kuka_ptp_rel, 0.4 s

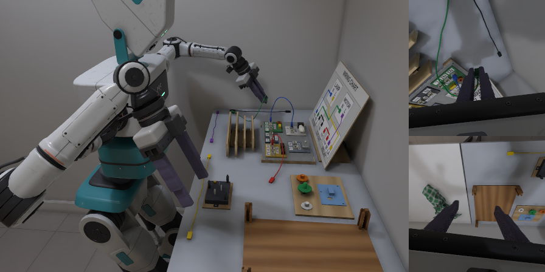R joints 107 93 -63 131 -80 105 -134, 344 -395 277, 43 -6 -90, 13 99 0, 89. L joints 71 96 -73 112 72 -59 -4, 471 521 113, 53 13 -84, 34 87 35, 12. Torso joints 309. Base. Camera 489 -945 699, -18 86 -47, 98 18 -5

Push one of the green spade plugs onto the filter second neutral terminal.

L: PTP_REL {A1 0.29, A2 1.88, A3 0.31, A4 5.08, A5 1.73, A6 0.85, A7 17.66}
L: GRIP(0.0)
